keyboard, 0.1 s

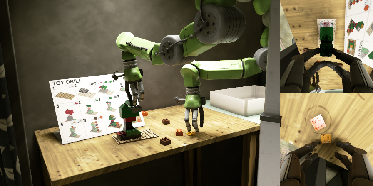R 235 384 1090, 6 100 -3, 49 0 87, 48, tips 18 -32 147, 18 32 146, -18 31 146, -18 -32 146. L -26 255 1097, 11 99 4, -37 0 93, 25, tips 18 19 146, 18 -22 146, -18 -5 141, -18 5 141. Base. Camera 427, -1 20 98, 100 4 0

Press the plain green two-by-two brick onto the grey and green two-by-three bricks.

R> x1 L> x15
